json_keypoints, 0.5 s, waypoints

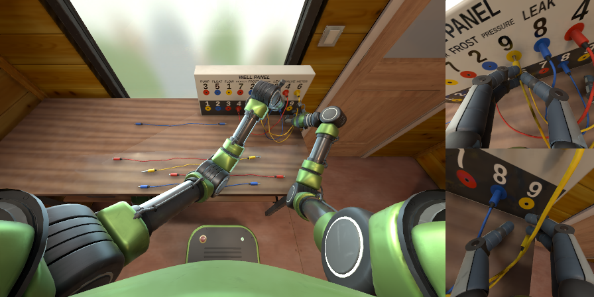R 705 -377 65, 84 0 -54, 25 -89 38, 18, tips 0 -18 146, 12 17 147, -12 17 146. L 707 -209 172, 84 0 -54, -25 -89 -38, 0, tips 0 10 145, 12 -9 146, -12 -6 146. Base. Head 0 56. Camera 105 -2 638, 55 0 -83, 0 -100 0
{"right": {"points": [604.5, -377.0, 130.0, 700.4, -359.4, 57.4, 709.8, -393.6, 71.8], "thumb": [0.0, -18.4, 145.8], "index": [11.5, 17.2, 146.6], "middle": [-11.5, 16.9, 146.5]}, "left": {"points": [606.8, -209.2, 237.3, 705.0, -217.7, 168.1, 709.9, -199.8, 175.8], "thumb": [0.0, 10.2, 145.1], "index": [11.5, -8.6, 146.4], "middle": [-11.5, -5.6, 146.2]}, "base": [0.0, 0.0, 0.000], "head": [0.001, 0.981]}

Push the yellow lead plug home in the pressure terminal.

{"right": {"points": [604.2, -376.9, 130.3, 700.0, -359.2, 57.6, 709.6, -393.7, 72.2], "thumb": [0.0, -18.3, 145.9], "index": [11.5, 17.3, 146.6], "middle": [-11.5, 17.0, 147.2]}, "left": {"points": [631.9, -211.0, 238.1, 730.0, -219.6, 169.0, 735.0, -201.8, 176.6], "thumb": [0.0, -10.1, 134.3], "index": [11.5, 8.5, 138.4], "middle": [-11.5, 8.8, 138.1]}, "base": [-0.1, 0.0, 0.000]}
